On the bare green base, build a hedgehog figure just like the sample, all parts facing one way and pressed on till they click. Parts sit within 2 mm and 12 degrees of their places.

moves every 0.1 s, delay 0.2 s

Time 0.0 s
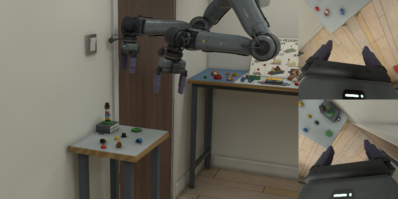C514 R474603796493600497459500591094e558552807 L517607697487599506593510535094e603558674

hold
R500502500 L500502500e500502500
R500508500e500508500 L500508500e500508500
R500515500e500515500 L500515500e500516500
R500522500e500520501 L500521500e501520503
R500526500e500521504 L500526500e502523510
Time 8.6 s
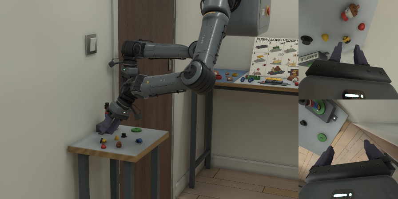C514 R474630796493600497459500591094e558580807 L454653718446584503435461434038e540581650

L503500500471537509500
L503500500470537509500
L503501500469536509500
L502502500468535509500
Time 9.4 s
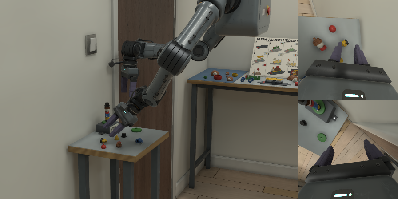C514 R474630796493600497459500591094e558580807 L456653717427569505456449574038e517564646

L500503501472523508500
L499503500477519506500
L499504500483513504500
L498505500489508503500
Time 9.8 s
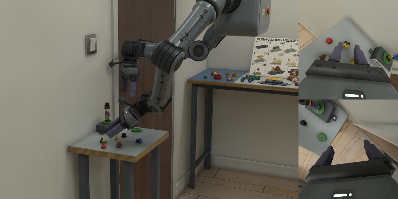C514 R474630796493600497459500591094e558580807 L456654718421562505492482598038e514565650

L499503501495504501500
hold
L500500499500500500500
hold
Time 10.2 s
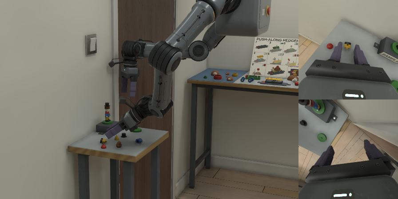C514 R474630796493600497459500591094e558580807 L456656718419559505506500600038e512565653

hold
hold
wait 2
L496507501
L492513501
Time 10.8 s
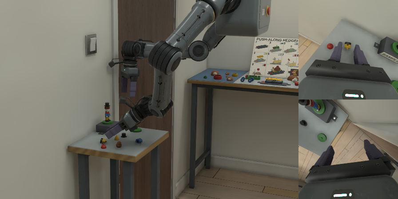C514 R474630796493600497459500591094e558580807 L456656718419559505506500600038e512565653

L491513501
L492511500500500500478
L495507500
L498503500
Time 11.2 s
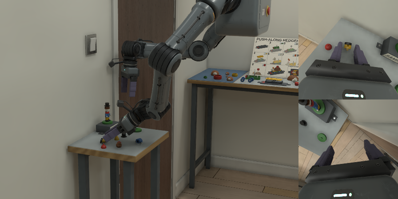C514 R474630796493600497459500591094e558580807 L452661718419559505506500600038e512568656

hold
hold
hold
hold
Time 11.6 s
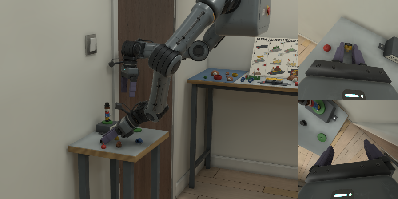C514 R474630796493600497459500591094e558580807 L451662718419559505506500600023e512568656

hold
L501491501502500500490
L503482504505499499500
L507478508514495496500
L511479514525491493500
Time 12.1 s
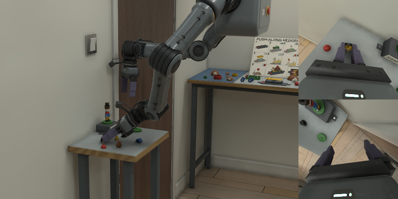C514 R474630796493600497459500591094e558580807 L452658719420559507506496600023e512566654

L515483520534488490500e506488482
L518486524538486486500
L519488526539485483500
L521492527538484481500
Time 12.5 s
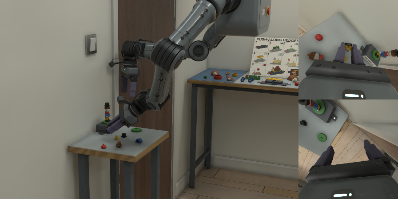C514 R474630796493600497459500591094e558579807 L458650727427564523484452586023e515561646

L522495528537483479500
L522497528536483477500
L521499528534483475500
L521501528532484472500e502503501
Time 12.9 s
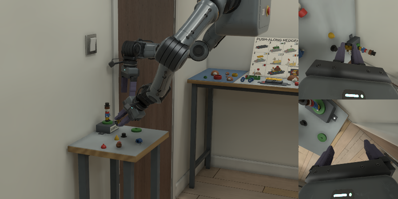C514 R474630796493600497459500591094e558579807 L468647739440567543447426540023e519561642

L521503527530484470500e501504502
L520504526529484469500e503508504
L520507525526485469500
L518509522522486470500
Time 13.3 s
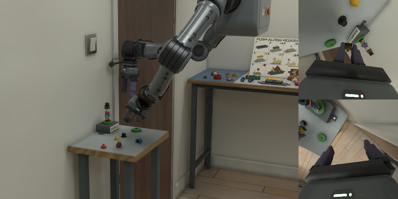C514 R473630796493600497459500591094e558580807 L477649751456566562414451492023e520564643

L513511517517488473500
L510513513513491478500
L507514509508495487500
L504514504504498494500
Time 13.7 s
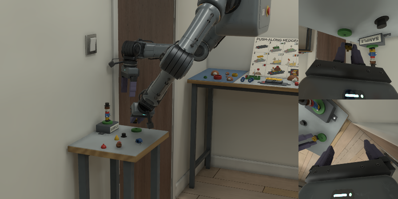C514 R474630796493600497459500591094e558580807 L483653759469562572406490468023e522568646

L502509501
hold
hold
hold
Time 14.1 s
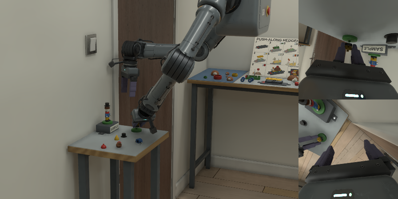C514 R474630796493600497459500591094e558580807 L485657761473561574406501465023e523572649

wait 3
L499501500499499499500
L499502500
L499503501
L500503500
L501503500
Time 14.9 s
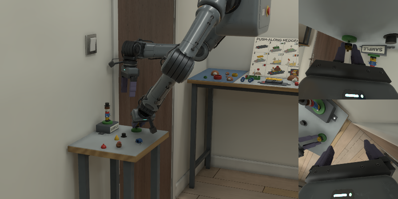C514 R474630796493600497459500591094e558580807 L485658761472562574407501464023e523572650

L501503500
L500502500
hold
hold
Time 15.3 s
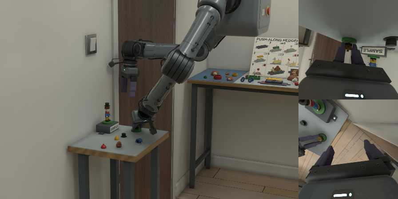C514 R474630796493600497459500591094e558580807 L485659761472562574407501464023e523573650

L500501500
L500503500
L500503500
L500504500
hold
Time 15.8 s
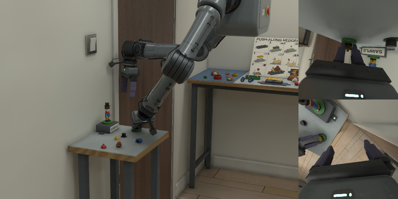C514 R473630796493600497459500591094e558580807 L485660761472561574407501464023e523573650

hold
L500501499
L501499499
L500498500
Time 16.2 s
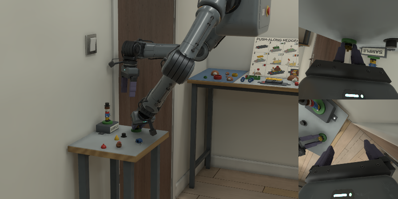C514 R474631796493600497459500591094e558580807 L485660761472561574407501464023e523573650

L500497500
hold
L500499500
hold
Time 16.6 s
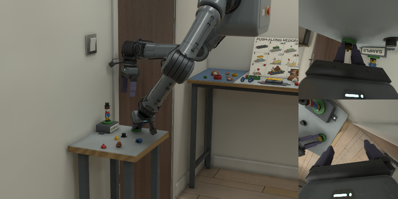C514 R474630796493600497459500591094e558580807 L485659761472562573407501464023e523573650

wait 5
L500501500
L500503500500500500510
L500503500500500500509
hold
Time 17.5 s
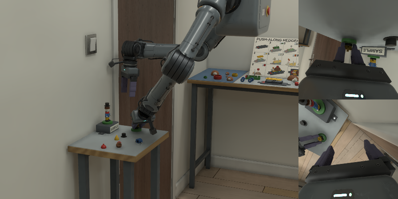C514 R474630796493600497459500591094e558580807 L485659761472562574407501464023e523573650

hold
hold
hold
hold
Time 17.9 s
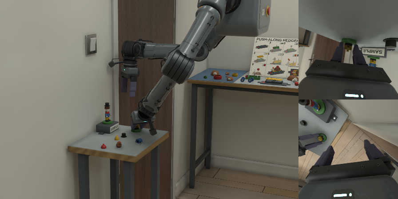C514 R474630796493600497459500591094e558580807 L485660761472562574407501464032e523573650

hold
L502492495500499500500
L504485489499496498523
L504484483495487492500
L505485479492478487500
L505487477490469485500e504493490
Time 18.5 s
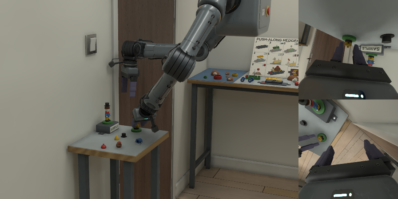C514 R473630796493600497459500591094e558580807 L486655756469566568411504455032e524570645

L504491474489462485500e505501498
L504494474489458488500e509510504
L504496473490456491500e512518510
L504498474491455494500e511521516
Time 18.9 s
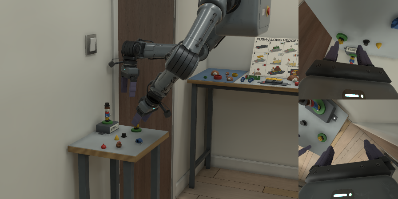C514 R473630796493600497459500591094e558580807 L487650746458581541442511419055e526568643

L503499474492455498500e500518522
L503500475492456502500e478508526
L503502475492458505500e467502529
L499502476492460509500e470501531
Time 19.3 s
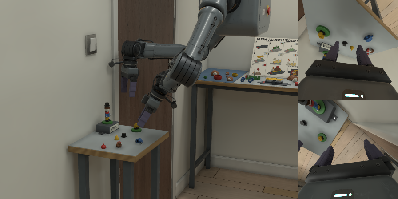C514 R474631796493600497459500591094e558580807 L490650733450586492515500401055e526576651

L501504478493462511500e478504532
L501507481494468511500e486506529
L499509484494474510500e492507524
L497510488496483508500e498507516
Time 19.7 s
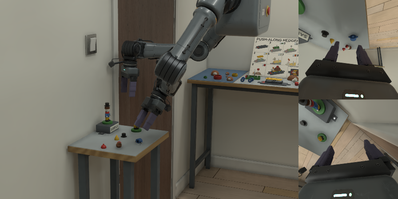C514 R474630796493600497459500591094e558580807 L490651723452576456566497424055e516577664

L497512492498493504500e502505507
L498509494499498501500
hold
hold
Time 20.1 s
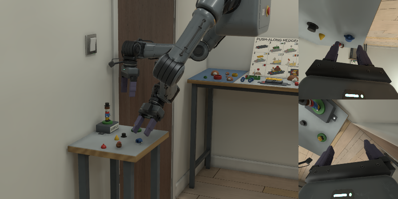C514 R474630796493600497459500591094e558580807 L489656719455571446577500436055e516579668

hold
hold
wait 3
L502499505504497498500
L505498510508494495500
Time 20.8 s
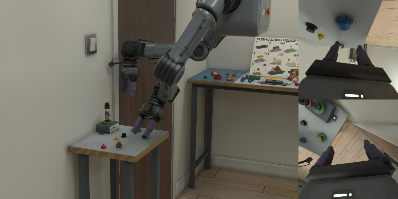C514 R474630796493600497459500591094e558580807 L489656719455571446577500436055e516579668

L508496518511492493500
L510495525513491492500
L509496526513490492500
L508498522512491492500
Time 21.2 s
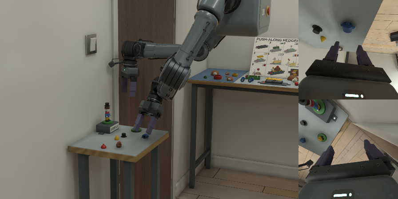C514 R474631796493600497459500591094e558580807 L491654725466581452583501444055e522583668

L505504514508494494500
L502508506504497497500
L500506502
hold
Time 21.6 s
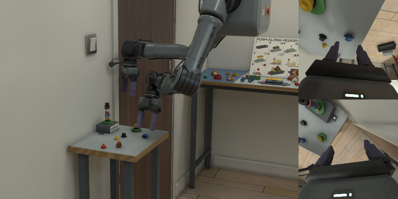C514 R474630796493600497459500591094e558580807 L495655733481590462589500454055e532590672

hold
hold
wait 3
L499507497
L498515495500501500500
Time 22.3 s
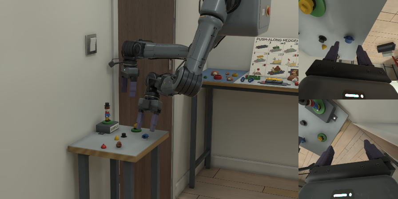C514 R474630796493600497459500591094e558580807 L494656733481591462589500454055e534590673

L499517496
L499515497
L499509498
hold
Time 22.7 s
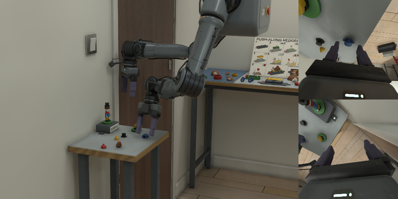C514 R474631796493600497459500591094e558580807 L494662732480591463589500454055e537592674

hold
L499500500500500500474
hold
hold
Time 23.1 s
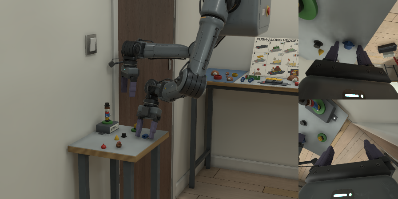C514 R474630796493600497459500591094e558580807 L494663731480591463589500454055e538592674

hold
hold
hold
hold
L500500500500500500490
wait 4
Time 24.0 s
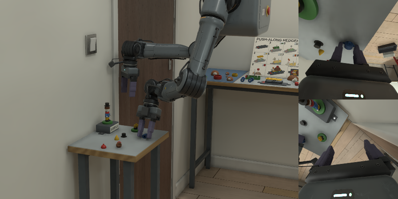C514 R474630796493600497459500591094e558580807 L493663731480591463589500454035e538592674

hold
hold
L500493501500504499500
L500486503500509498500
L498486504501519495500
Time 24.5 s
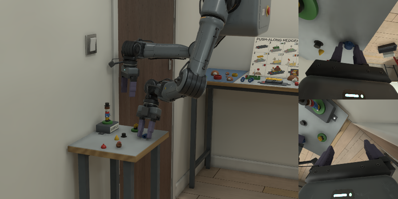C514 R474630796493600497459500591094e558580807 L494662732480591463587499451035e537592673

L498490506501530493500
L498493507500538493500
L497494508499542494500
L497495508499544495500
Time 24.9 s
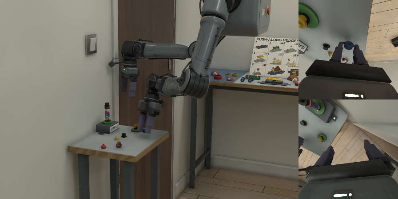C514 R474630796493600497459500591094e558580807 L493658734476593472565494425035e540591670

L497496509498546497500
L497496510497546499500
L497496509496545500500
L496497509496545502500
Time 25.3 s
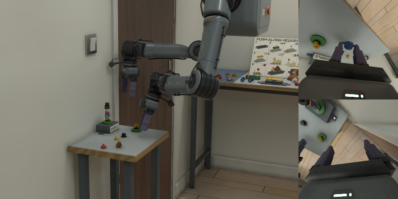C514 R474631796493600497459500591094e558580807 L492656738468594488502488401035e547591664

L497497510495545504500
L497497510494545507500
L496498510494545508500
L496498510493544510500
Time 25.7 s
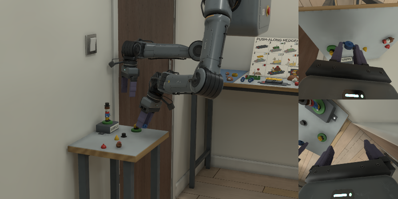C514 R474631796493600497459500591094e558580807 L490654742462592506439479424035e550589659

L498498511492543512500
L497499510492542514500
L497499509492542515500
L497499509491541518500
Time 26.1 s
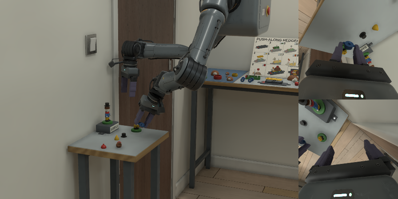C514 R474630796493600497459500591094e558580807 L489653747456587524410460482035e535579650

L497499510490540520500
L497499510490539522500
L496499510490538523500
L496499509489537525500
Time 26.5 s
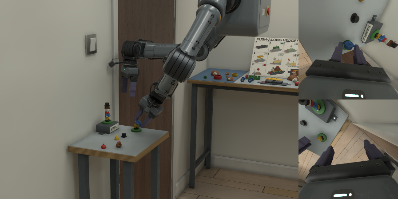C514 R474631796493600497459500591094e558580807 L488653751453578541433439541035e524571648

L497499510489536527500
L498500509490534529500
L498500509490533530500
L498501509489531532500
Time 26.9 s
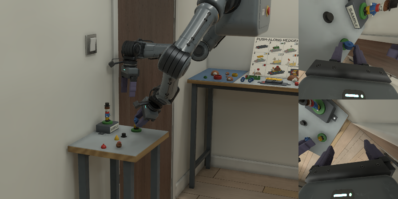C514 R474630796493600497459500591094e558580807 L486653756451565558502434576035e520569648

L497501509489530533500
L498502508489527532500
L498502507490523531500
L499503506492519527500
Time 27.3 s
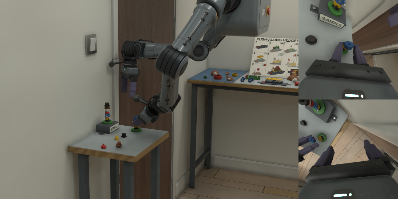C514 R474630796493600497459500591094e558580807 L485653759452554569556459571035e518569651

L499504505494515522500
L498506503496510516500
L499508502498506510500
L501506501
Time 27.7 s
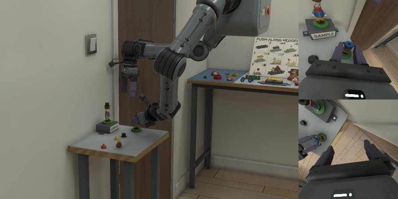C514 R474630796493600497459500591094e558580807 L484655762453542577584495554035e517572655

L501503500499501501500
hold
hold
hold
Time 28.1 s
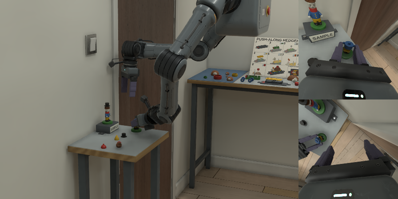C514 R474630796493600497459500591094e558580807 L484657762453541578586500552035e517573656

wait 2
L499501500
L499502500500501499500
L500503501
L500503500499500500500
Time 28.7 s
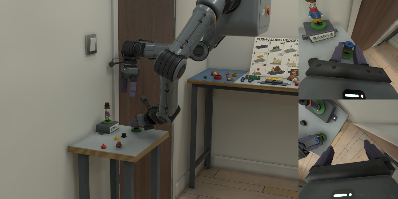C514 R474630796493600497459500591094e558580807 L484657762454542578586499551035e517573657

L500503500
L500503500
hold
hold
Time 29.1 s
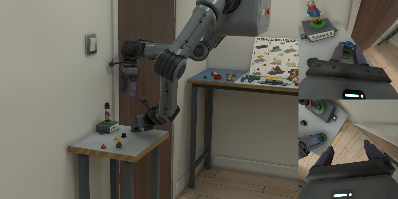C514 R474630796493600497459500591094e558580807 L484658762454542578586499551035e517573657

hold
L500502500
L500503500
L500503500
L500504500
